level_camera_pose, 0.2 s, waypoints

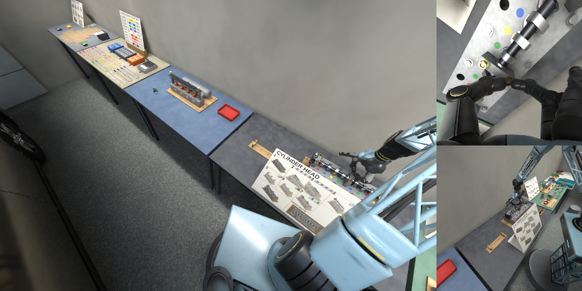R 740 785 366, 0 100 0, 9 0 100, 7, tips 0 -17 157, 30 119 162, 0 13 159, -30 119 162. Base. Camera 938, 0 82 57, 100 0 0
R685696341500600500509500600007t500500500i500500500m500500500r500500500 B500500500

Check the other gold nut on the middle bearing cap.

R685696341500600500518500598000t500516490i500492506m500473482r500492506
